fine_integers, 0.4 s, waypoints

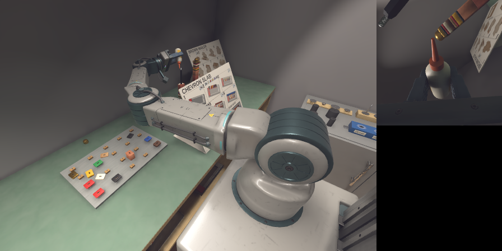R 665 -408 293, -23 -97 9, 56 -21 -80, 31. Base. Camera 82 300 562, 46 -63 -62, -80 -60 1
66484,-40809,29253,8139,17552,-20819,3084,0,0,0

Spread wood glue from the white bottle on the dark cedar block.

61530,-35769,33303,7254,20904,-18018,2651,-2,0,5
